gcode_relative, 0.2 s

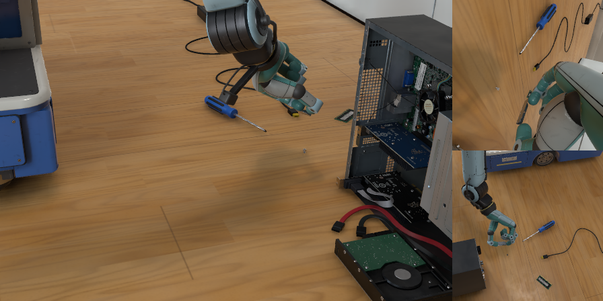R 349 723 102, 20 78 -58, -95 1 -32, 21, tips 20 28 128, 20 82 130, 7 52 80, -12 50 72, -26 48 65. Camera 1283 236 573, -83 29 -47, 32 95 3

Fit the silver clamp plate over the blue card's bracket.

G91 G1 X2.6 Y5.4 Z6.3 A3.5 B-5.5 C2.3 S17.4
